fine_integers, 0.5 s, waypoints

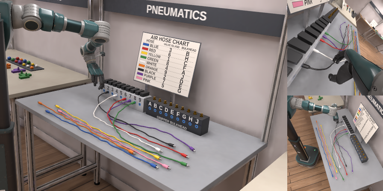R 323 -511 112, 4 1 -100, -90 -44 -4, 45, tips 15 17 125, 23 77 125, 6 77 125, -10 41 66, -22 40 59. Base. Camera -1568 -288 714, 91 -25 -32, -24 -97 6
32276,-51084,11155,-26357,16497,-514,4485,1506,1695,12453,2341,7686,12541,618,7673,12548,-1027,4073,6593,-2201,4007,5877,0,0,0

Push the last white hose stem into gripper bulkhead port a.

12154,-52612,12065,-21783,22618,-64,4499,1495,1715,12454,2354,7775,12546,618,7689,12550,-1030,4083,6570,-2102,3908,5949,2,3,1
